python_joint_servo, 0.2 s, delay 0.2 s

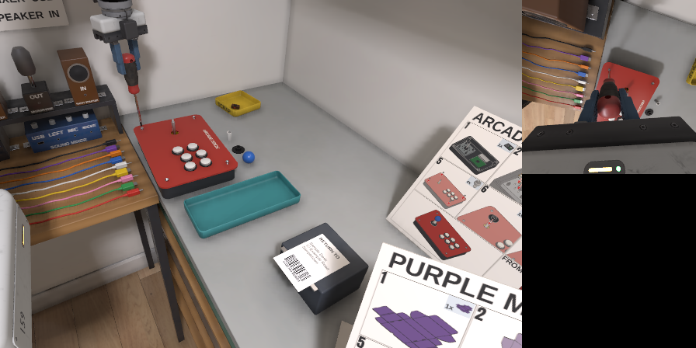R joints -53 40 84 0 56 121, 427 496 230, 0 1 -100, 92 39 1, 31. Torso joints 570. Base. Camera 319 -346 554, 40 66 -63, 88 -48 6
arm.servo_j([-0.934, 0.691, 1.458, 0.001, 0.984, 2.108])
arm.gripper.move(0.031)
torso.move(0.570)
base.move(0.000, 0.000, 0.000)

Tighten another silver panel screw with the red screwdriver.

arm.servo_j([-0.930, 0.688, 1.462, 0.007, 0.985, 1.161])
arm.gripper.move(0.022)
